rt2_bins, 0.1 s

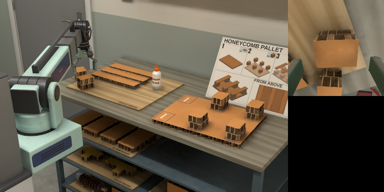R 594 324 95, 0 0 -100, -94 34 0, 96. Camera -731 -1151 843, 70 58 -41, 63 -78 -2

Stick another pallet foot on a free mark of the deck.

0 128 128 120 128 128 128 0
